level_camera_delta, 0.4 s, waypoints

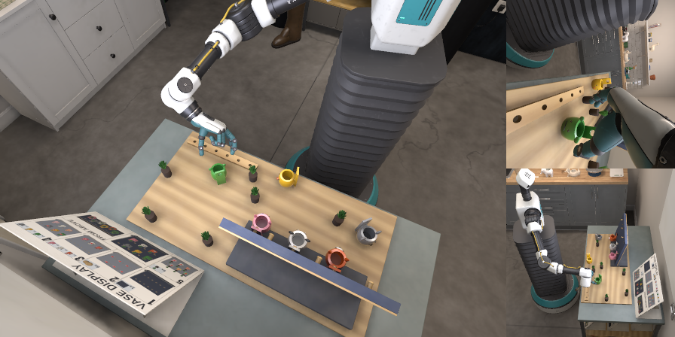R -125 816 542, 4 81 -58, 100 0 7, 86, tips 15 -4 124, 23 98 125, 7 98 125, -10 40 66, -21 39 59. Base. Camera 914, -1 86 50, 100 1 0

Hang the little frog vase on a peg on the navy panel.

R501532477500500500487t500506500i500492500m500494500r500500499l500500500 B500500500
